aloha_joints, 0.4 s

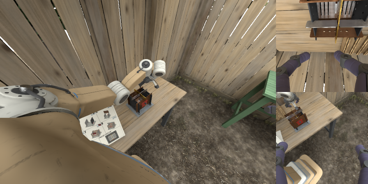R joints 120 50 -60 131 -83 19 -123, 363 -171 554, 49 47 -73, 62 -78 -8, 126, tips 0 -74 146, 0 74 147. L joints 51 6 -16 64 -50 -111 41, 543 327 249, 21 51 -84, -96 25 -9, 45, tips 0 31 146, 0 -31 146. Torso joints 641. Base. Head 36 46. Camera 82 46 712, 56 41 -72, 59 -81 0
[0.894, 0.104, -0.278, 1.118, -0.874, -1.939, 0.711, 0.36, 0.000, 0.031, 0.146, 0.000, -0.031, 0.146, 2.096, 0.868, -1.054, 2.278, -1.456, 0.329, -2.141, 1.00, 0.000, -0.074, 0.146, 0.000, 0.074, 0.147, 0.641, 0.000, 0.000, 0.000, 0.627, 0.802]

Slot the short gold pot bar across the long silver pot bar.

done
